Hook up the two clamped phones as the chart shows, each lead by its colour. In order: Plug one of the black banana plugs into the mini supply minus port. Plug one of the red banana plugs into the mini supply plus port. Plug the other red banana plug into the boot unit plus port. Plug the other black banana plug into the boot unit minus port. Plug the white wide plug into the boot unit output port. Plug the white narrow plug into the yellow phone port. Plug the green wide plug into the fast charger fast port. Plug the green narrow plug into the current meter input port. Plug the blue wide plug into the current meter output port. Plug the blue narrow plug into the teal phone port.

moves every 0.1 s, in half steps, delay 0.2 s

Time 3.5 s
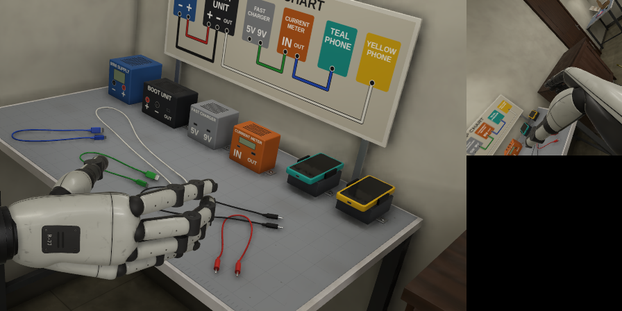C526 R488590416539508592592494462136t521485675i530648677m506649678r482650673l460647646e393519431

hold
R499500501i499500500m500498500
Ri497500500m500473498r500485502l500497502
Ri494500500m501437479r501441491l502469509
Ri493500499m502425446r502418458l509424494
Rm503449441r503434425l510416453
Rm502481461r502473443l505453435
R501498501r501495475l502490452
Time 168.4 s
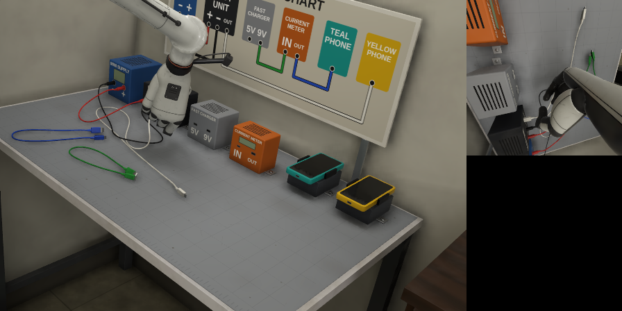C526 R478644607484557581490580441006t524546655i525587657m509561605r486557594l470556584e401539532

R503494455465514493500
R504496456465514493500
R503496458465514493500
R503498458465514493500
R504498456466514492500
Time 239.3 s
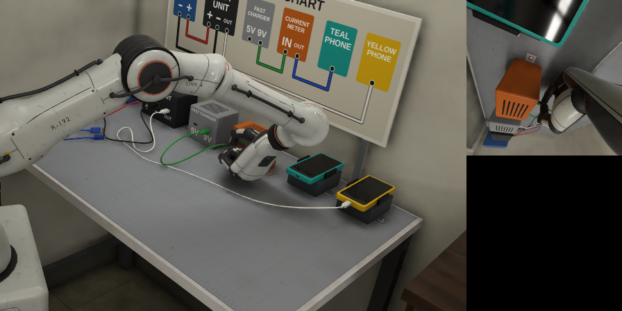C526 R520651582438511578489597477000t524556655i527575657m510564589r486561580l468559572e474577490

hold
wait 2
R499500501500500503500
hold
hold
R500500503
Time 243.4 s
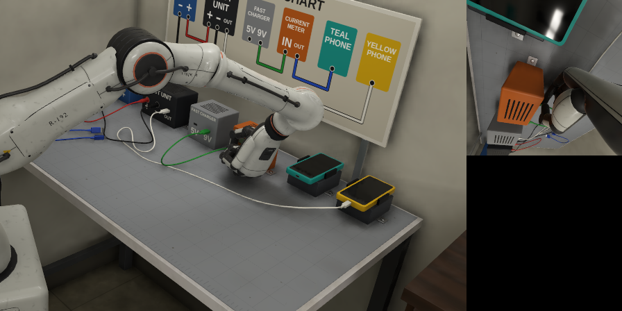C526 R521654584440526576498594467000t520557655i526576658m509564589r486561580l469559572e471574492

R503500506
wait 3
Rt506516491i504483489m500500501r500499500l500500501
Rt505507496i502493494m500497505r499500504l501497503
Rt504496499i500504497m500498511r500495508l501498506
Rt504492501i499508499m500499514r500498507l501498510
Rt505491501i499508500m500501510l501499508
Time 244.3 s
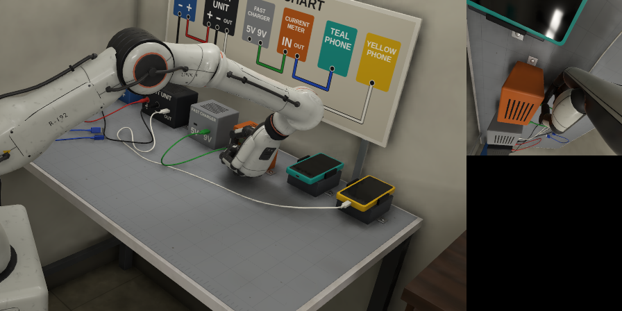C526 R521653584440526576498594467000t521557654i526577657m509561593r486560583l469557575e471575492

Rt506492502i499509502m500500503r500500503l501499505
R503508497t501498500i499507501m500501502r500500503
Rt499501500i499507501r500500503
R501508493i499508501r500500503
R500506486
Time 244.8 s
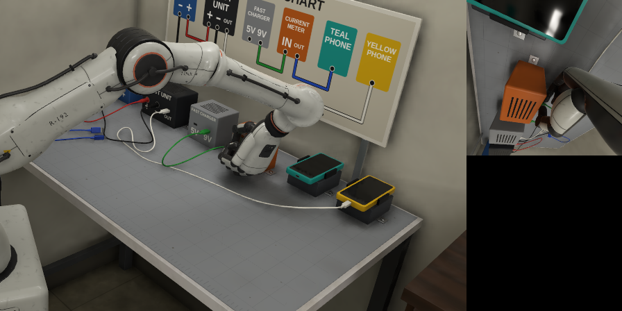C526 R521653585441526576498594466002t525548655i526582656m509562605r486558591l470555584e471575493

R501506479i499508502r500499502
R504504470
R501496465i499508502
R498484462
R493470462i499505501
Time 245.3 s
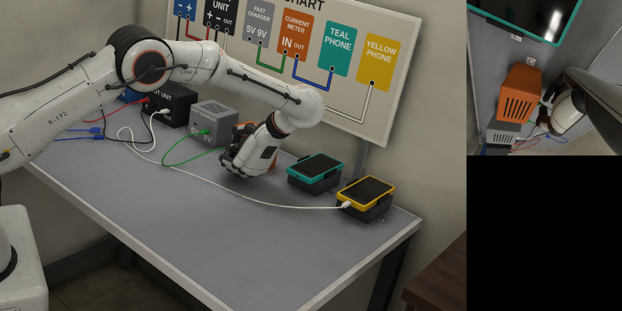C526 R522652581440526576499594467003t524549655i526584656m509562606r486557594l470555584e471573491

R486456463i500498500
R483458469i500495499
R486470477i501494499
R490482487
hold
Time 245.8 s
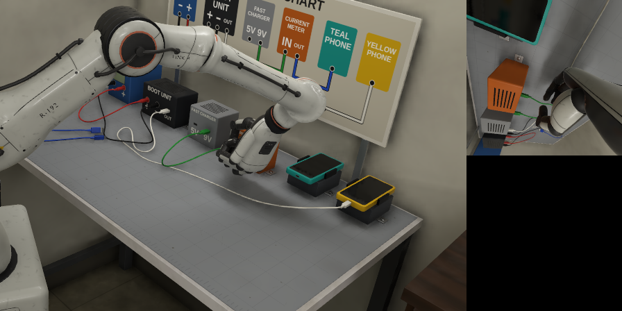C526 R519643572441525576498595468003t524549655i525586657m509562606r486557594l470555584e466563484

hold
hold
hold
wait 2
R500496500
hold
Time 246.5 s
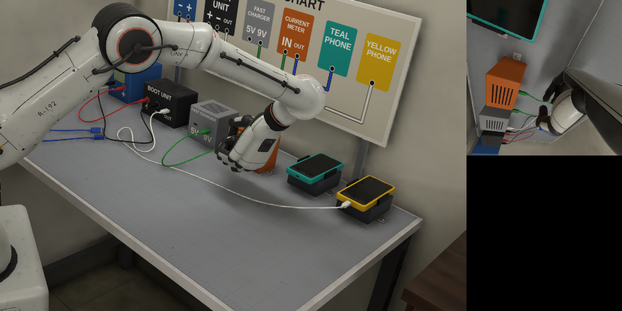C526 R518642571440525576498594467002t524549655i526584657m509562606r486557594l470555584e466563484

R499498499
hold
R492496500499502499500t500498500i499502500
R466484509491504489500
R436472519483504477500t500498500
R421466523477506472500
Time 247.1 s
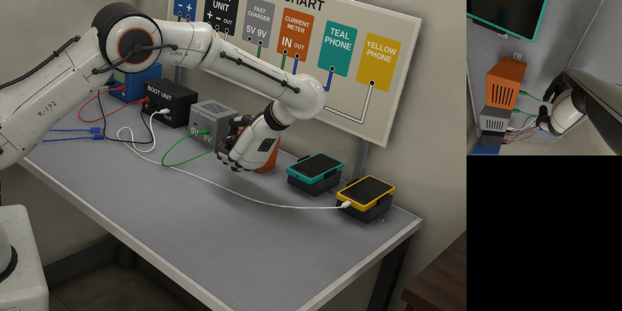C526 R517642572441527576499594466004t524548655i525585657m509562606r486557594l470555584e462559484

R422470522477506472500
R425474521477506472500
R424478523477506472500
R422482524477504472500
R422486524479504473500
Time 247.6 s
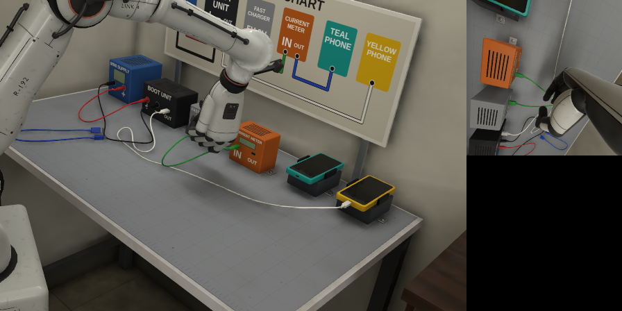C526 R497636579456555571519583448006t524547655i525586657m509562606r486557594l470555584e438543482

R424490523479506473500
R424492523479506473500
R422496524479506473500
R422498524479506473500
R422498524479506473500
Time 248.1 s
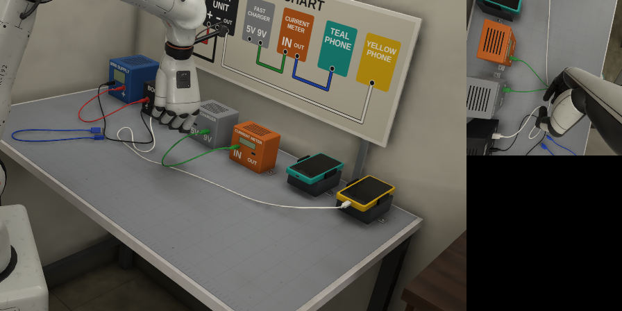C526 R478635585477577560535564431006t524547655i525586657m509562606r486557594l470555584e422538482

R422498524479506473500
R422500524479506473500
R424500523479506473500
R422504524479506473500
R421508526479506473500
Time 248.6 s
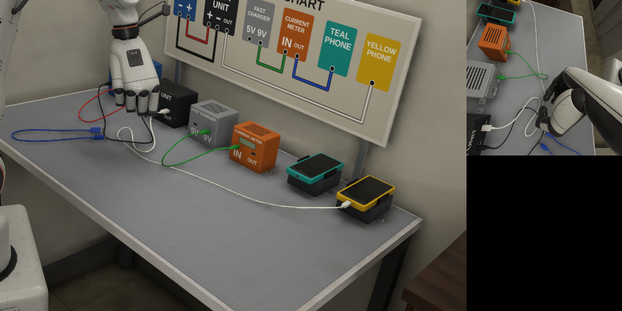C526 R458635591503590543544537419006t524547655i525586657m509562606r486557594l470555584e413541492

R424516526479506473500
R425524524479506473500
R422538524479508473500
R425546524480508475500
R428554524480506475500
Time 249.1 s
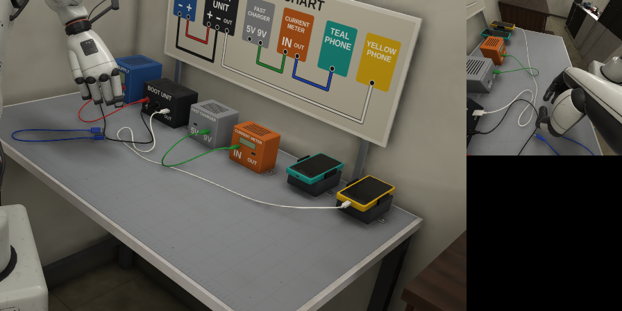C526 R438639598529593523545508411006t524547655i525586657m509562606r486557594l470555584e402555512

R434558521482506476500
R442558516483504480500
R456550513487504484500
R470536507491502489500
R482526504494502494500
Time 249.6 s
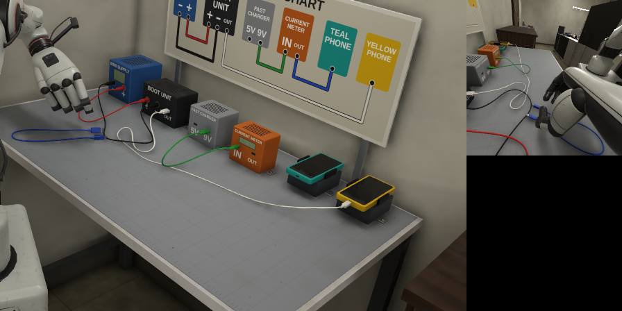C526 R422651602548587506540484410006t524547655i525586657m509562606r486557594l470555584e392575528

hold
R500506500
hold
hold
hold
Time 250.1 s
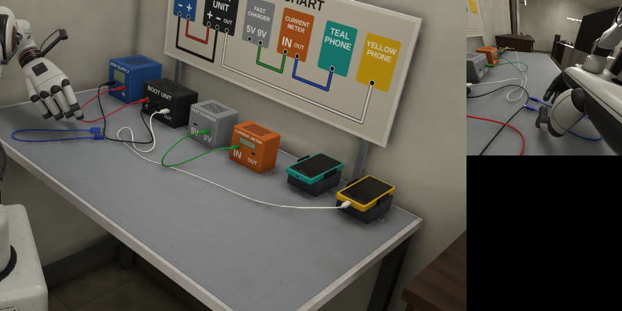C526 R418657604554584501537477410006t524547655i525586657m509562606r486557594l470555584e388586533

hold
hold
R503500494
hold
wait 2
R516510501500496500500
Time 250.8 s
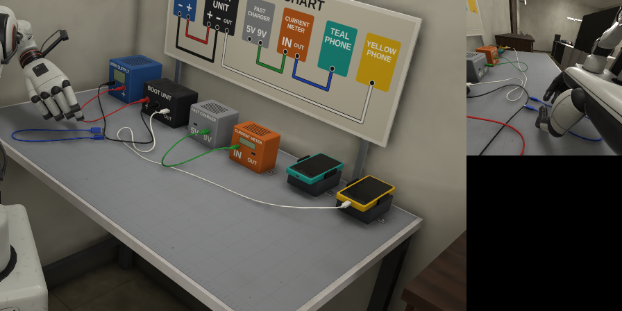C526 R418657604553585501537478410006t524547655i525586657m509562606r486557594l470555584e388586533

R527524504500492500500
R527530504500492500500
R520524503
R513518501
R508516500501498501500
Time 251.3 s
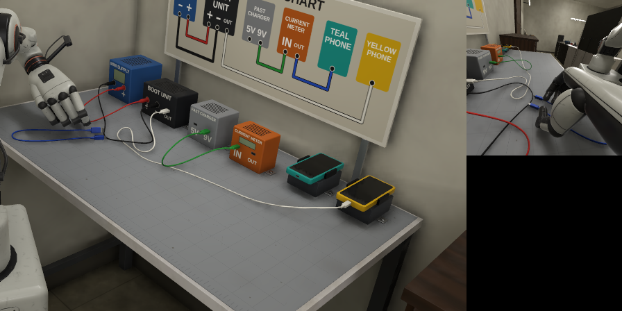C526 R422661605553584503541477412006t524547655i525586657m509562606r486557594l470555584e390586533

R506510500
R503506500
hold
hold
hold
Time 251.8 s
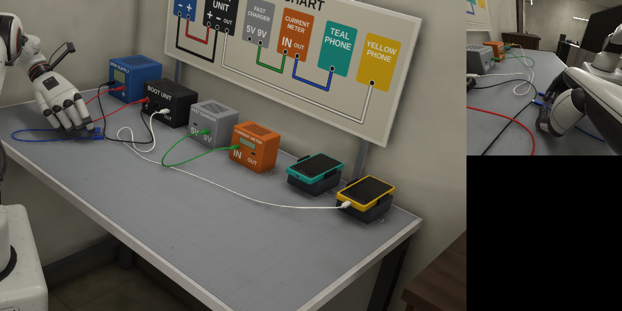C526 R424666606553585504542478412005t524547655i525586657m509562606r486557594l470555584e390587534

hold
Rt500499500
hold
hold
R501502496
R501504496
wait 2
R501502499499500499500t499499501
hold
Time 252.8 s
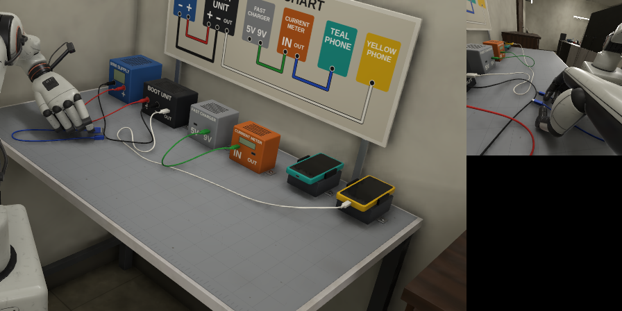C526 R424666606553585505542479412005t525547654i525586657m509562606r486557594l470555584e390587533

hold
Rt498498501
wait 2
R503502494t499505500i500495500
Ri501495500
R503502494i501495500
R503502494t500502499i501498499m500500499r500500499
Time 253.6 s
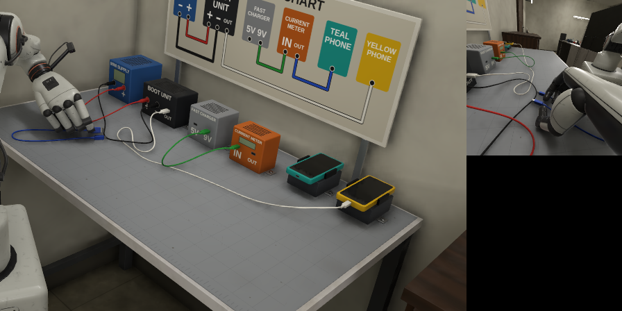C526 R424666606553585505542479412001t525550655i525583657m509562606r486557594l470555584e390587533

Rt500506496i501493496m500500496r500501497l500501497
R503504494t501511494i502489494m500499495r500500496l501500496
Rt501510495m500500495r500500496l501501496
Rt500505499i500496499m500500495r500500496l501501496
Rt500504499m500500496r500500496l501501496
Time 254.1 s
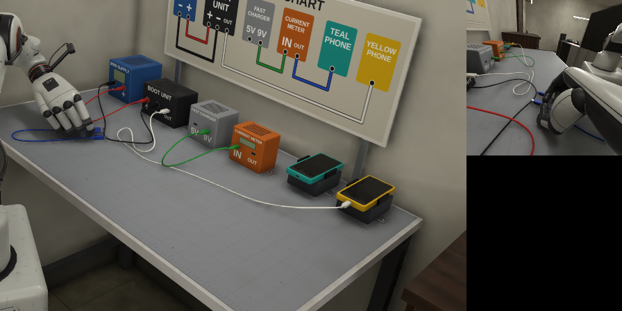C526 R424666605553585504542478412000t525555653i527577655m509562600r486557590l470556581e390586533

Rt500503500i500497499m500500496r500501496l500501497
Rt499501500i500499499m500500496r500501496l500501497
Rt499500500m500500496r499501496l500501497
Rt499501500i500499500m500501497r499502498
Rt499500501i500500501m500501501r499501500l500500501
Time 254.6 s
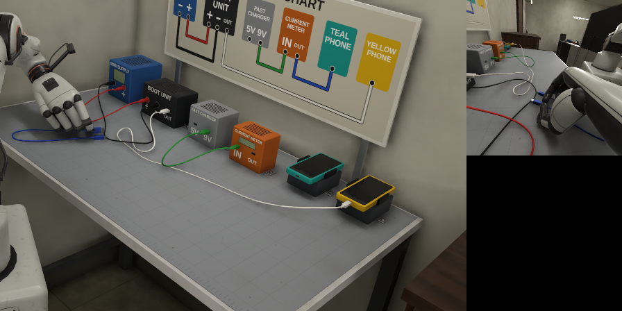C526 R424666605553585504542478412000t525555653i526577655m509562594r486558584l470558575e390586533

Rt499501500i500499500m500500504r500500503l500499503
Rt500504499i501497499
Rt500507497i501494497m500501500r500501500l501500500
Ri501493497m500501497r500501497l501501498
Rt500507497m500500496r500501496l501501497
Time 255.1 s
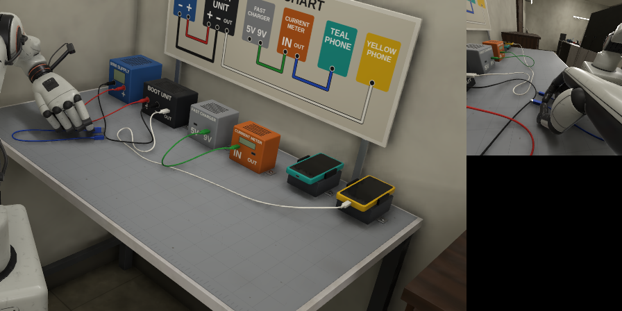C526 R424666605553585504542478412000t525556654i527577656m509562595r486559585l469557577e390586533

Rm500501496l500501497
Rr500501497l500501498
Rm500501498r499502498
R503496497
R503480497
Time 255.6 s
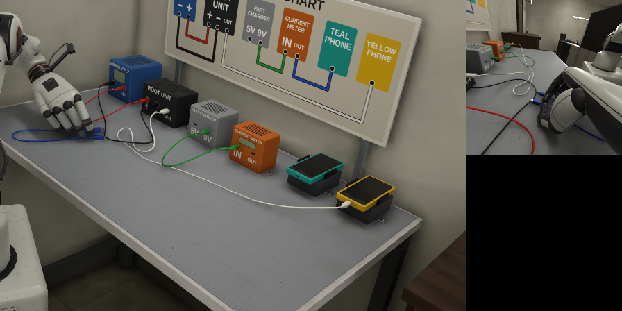C526 R424666605553585504542478412000t525556654i526577656m509564590r486560580l469559573e390586533

R501462499t500506497
R500456497i501494497
R500462497t500505498i501495498
R500478497i501494497
R500492497t500503499i500497498
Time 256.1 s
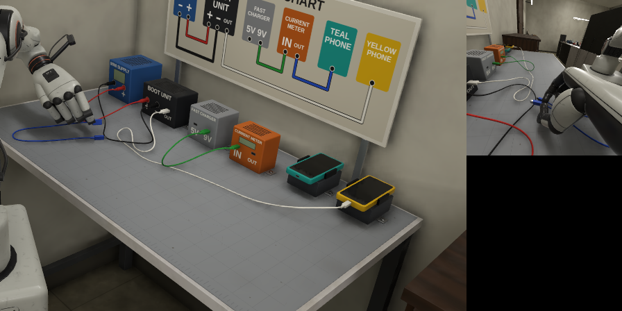C526 R425658605553585504542478412000t525556654i526577657m509564589r485561580l469559573e391583532

Rt501504498i501496498
Rt501503498i501497498m500500501
Rr500500501l501500501
hold
Rm500499501
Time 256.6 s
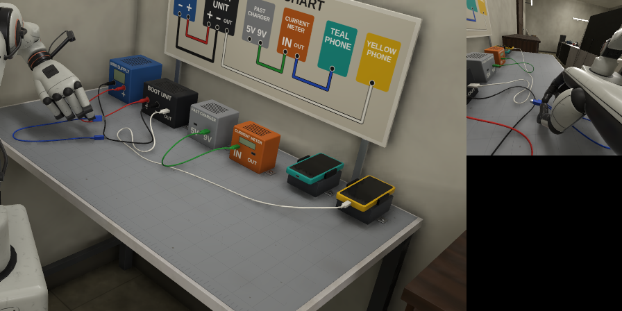C526 R425657605553585504542478412000t525555654i527577656m509564590r485561581l469559573e391583532

hold
R504494496501500501500
R518474484507500507500
R535450470514500514500
R545438463520498520500t500504498i500496498
R546440459523498523500t500505498m500501499r500500499
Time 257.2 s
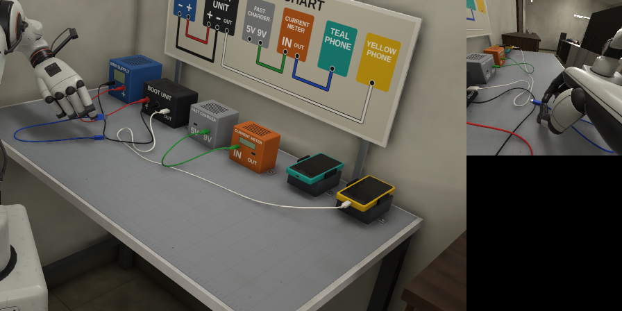C526 R428652602549587509543485411000t525555654i527577656m510563591r485561581l469559573e394572526

R552442456523500525500t501506497i501494497l500500499
R558448453523500525500t501507497
R559458452523500525500i501493496m500500499r500501499
R561468450524500527500
R562478452524498527500t501508496
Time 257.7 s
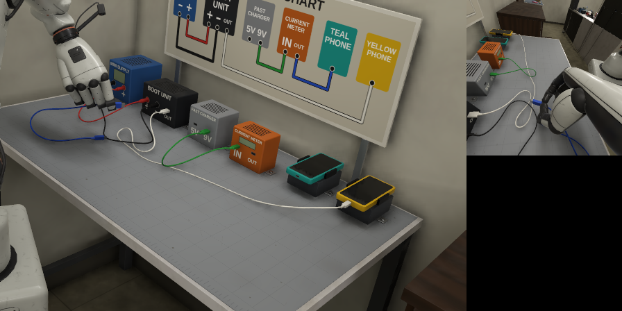C526 R442639592529591530545515412000t525556654i526577656m510564590r486561580l469559573e405546501

R562486454526498525500
R563492456526500525500
R566494456523498525500
R568496457523498525500
R568498457523498525500
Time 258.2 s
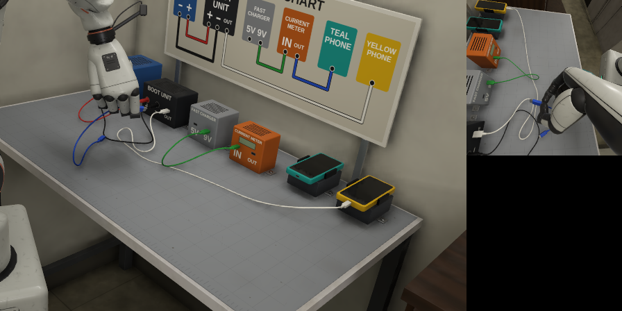C526 R458636581507584553538547420000t525556654i526577656m510564589r486561580l469559573e412535477

R569498459526498525500
R569498462526500525500
R571500463524500524500
R572502464524498524500
R572504464526498525500
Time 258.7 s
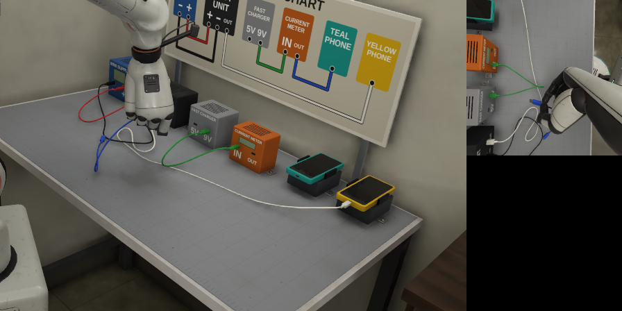C526 R476635572488568572524573436000t525556654i526577656m510564589r486561580l469559573e415533466

R573508466526498525500
R575512467526500525500
R575518470524500524500
R576522471526498523500
R573526474526498523500
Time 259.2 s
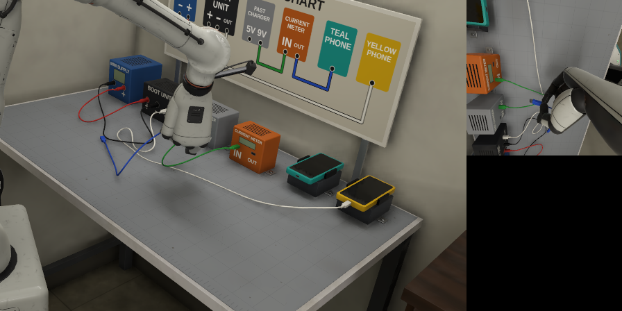C526 R496636564473544585505589456000t525556654i526577656m510564589r486561580l469559573e429536469

R568530477524500521500
R558532487520500517500
R549532493516500513500
R535528498511502508500
R524524501506502506500
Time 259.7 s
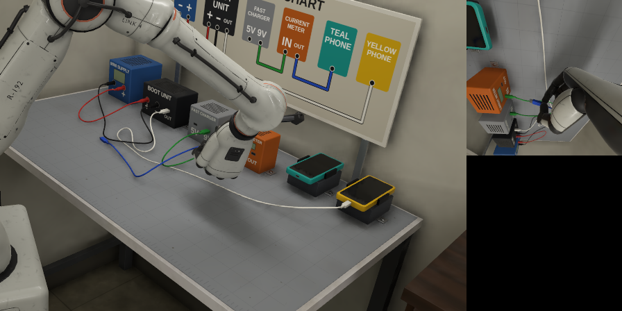C526 R512643560465522591490596473000t525556654i526577656m510564589r486561580l469559573e448545472

R514516506503502503500
R506510506t501507497
R500504503t501506498i501494497r500500499
Rt501503499i501496498
Rm500500501r499500500
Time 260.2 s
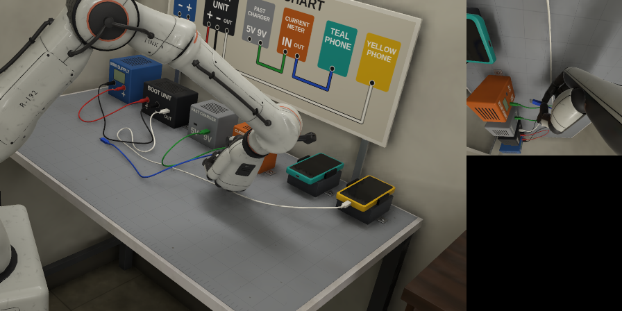C526 R517648561465516592486596477000t525556654i526577656m510564589r486561580l469559572e457551474

Rr500500501l501500501
Rm500500502
hold
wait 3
R497498500
hold
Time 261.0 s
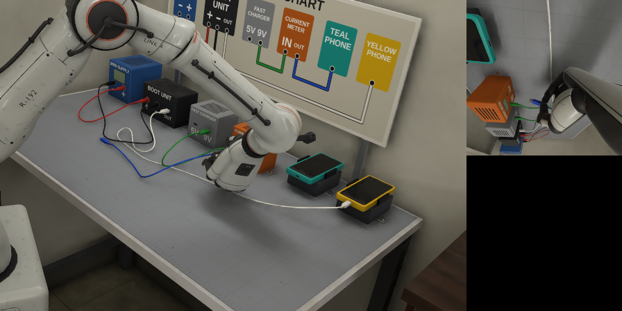C526 R517648561465517592486596477000t525556655i527577656m510564591r486561581l469559573e457551474

hold
hold
R511504511501494501500
R524510524501490504500
R528512528501490504500r500499500
R526508525501492504500t501504498m500500499r499500500
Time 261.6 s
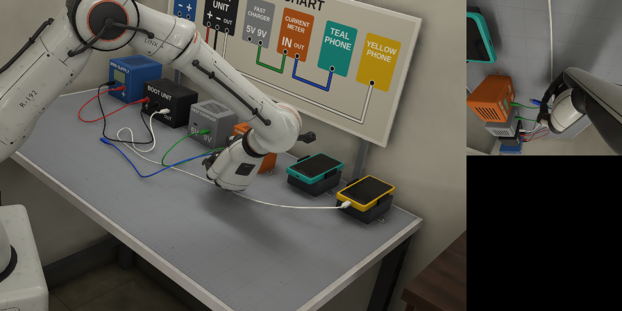C526 R519648563463516591486596477000t525556655i527577656m510564591r486561581l469559573e461555476

R520506520t501505497i501495497r499500499
R514506517501498501500t501506497i501494497m500500499l500500499
R509502511t501507496i501493496m500500499
R506502506t501506497i501494497r500501499
Rt501505497
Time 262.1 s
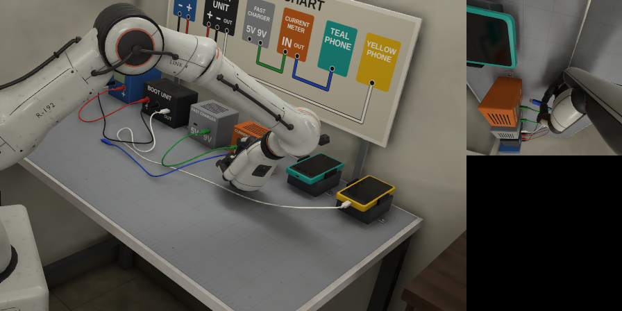C526 R524651569457515589484596477000t525556655i526577657m510564590r485561580l469559573e468563480

Rt501503498i500497498
Rm500500501l501500501
Rt501503499i501497498r500499501
hold
hold
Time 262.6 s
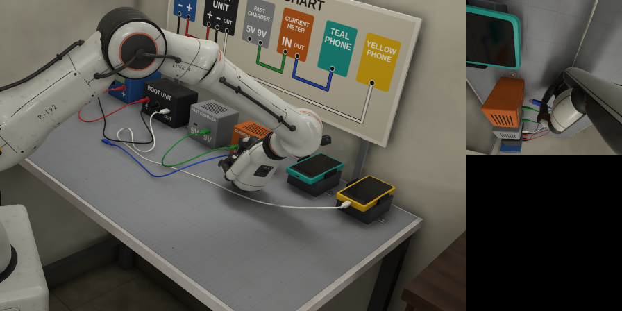C526 R525651570457514589484596477000t525556654i526577656m510564590r485561580l468559572e468563480

R503498503499500496500
R510498507499500493500
R510498510497498492500
R509500508497498492500
R509500508499500493500
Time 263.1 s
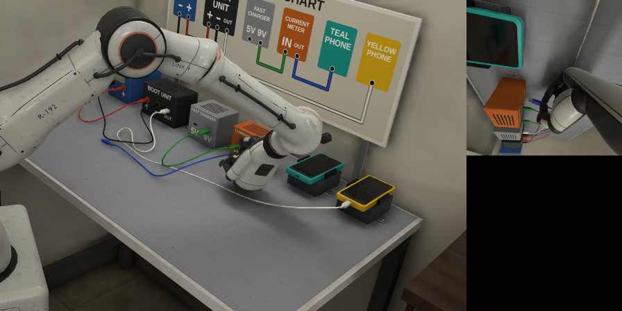C526 R526651571457516589487596476000t525556655i527577656m510564590r486560581l469559573e468564481

R507500504497500494500
R506498503
R504498504
R504498504
R503498503
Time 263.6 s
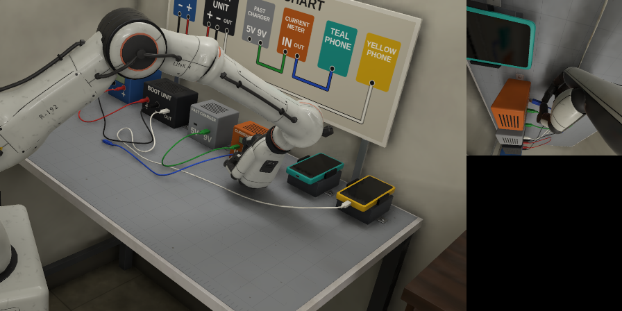C526 R529652573457521588492596474000t525556655i527577656m510564590r486560581l469559573e468565483

R501498501
R503498503i501496498m500499501
Rt501504498i500495497m499500500
R501498504t501505498i500494497r500501499
R500498503t502506497i501493497m500501499l501500499
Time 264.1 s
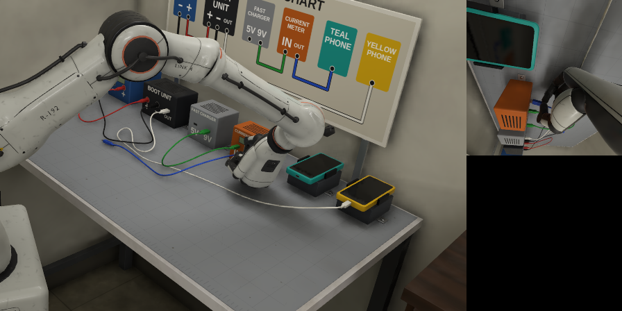C526 R530652574457521588492596474000t525556655i527577656m510563591r486560581l469559573e469566483

Rt502507496m500500499
Rt502508496i502492495
Rm500500499r500500499
hold
hold
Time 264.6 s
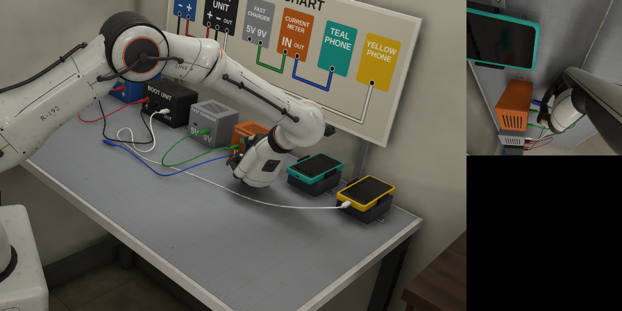C526 R530652574458521588492596474000t525556655i526577657m509564590r486561580l469559572e469566483

hold
hold
hold
Rt502512494i502488493m500500501r499500500l500500501
R501498501499500501500t503517491i503484490
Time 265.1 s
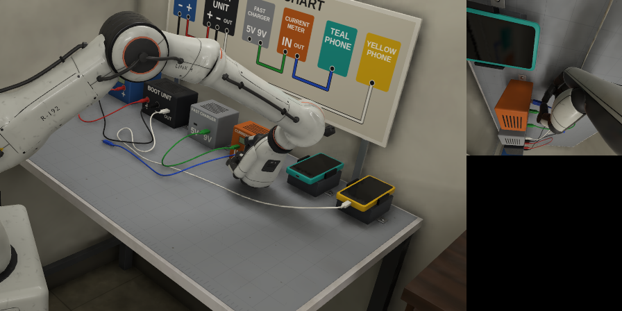C526 R530652574458521588492596474000t525556655i527577656m509564589r486561580l469559572e469566483

R503500503494500503500i503483490
R501502504493500501500l501500500
R503502506493500501500m500500499
hold
R503500506
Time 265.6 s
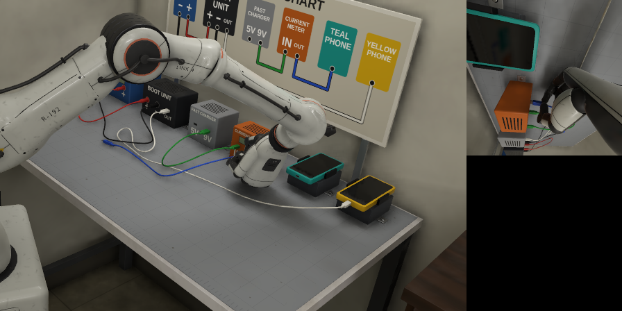C526 R530653574458524587491595470000t524556654i527577657m509564590r485561580l469559573e469567484

hold
hold
hold
hold
hold
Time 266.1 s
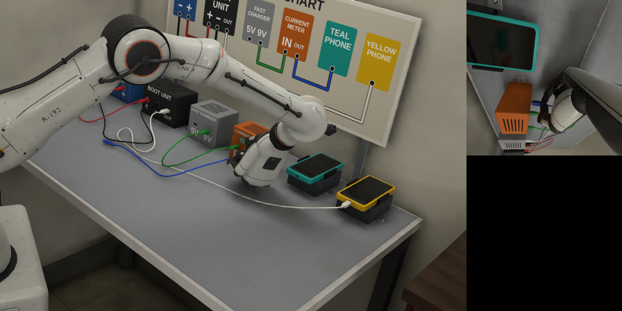C526 R530653574458525587490594468000t524557654i528578657m509564589r485561580l469559573e470567484

hold
R501500507
R503500508
R503500508
R503502511
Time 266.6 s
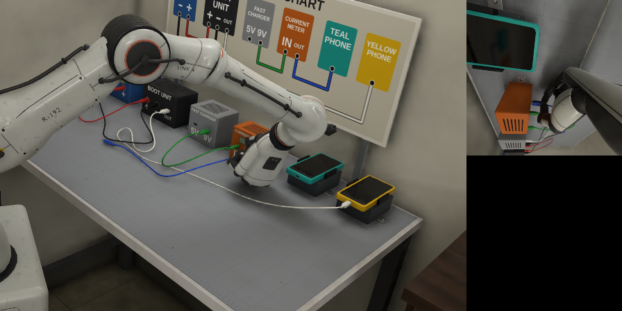C526 R530653574458525587490594468000t524557654i528578657m509564589r485561580l469559573e470567484

R503502511501498499500t505516492i502482488
R504502513t503516491i502482489
R503502511
R503502511
hold
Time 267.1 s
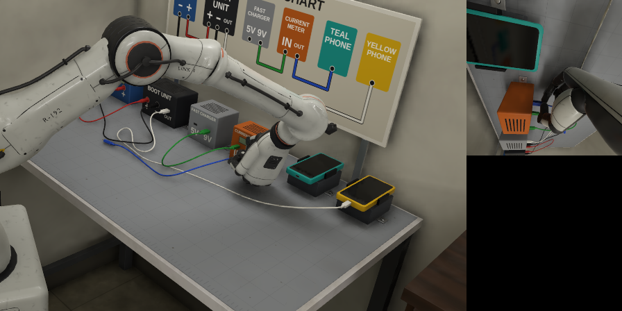C526 R531653575458526587491594467000t524557654i528578657m509564589r485561580l469559573e470568485

R501502510
hold
hold
Rt502508496i501491495
Rt500499500i500499500l500500501
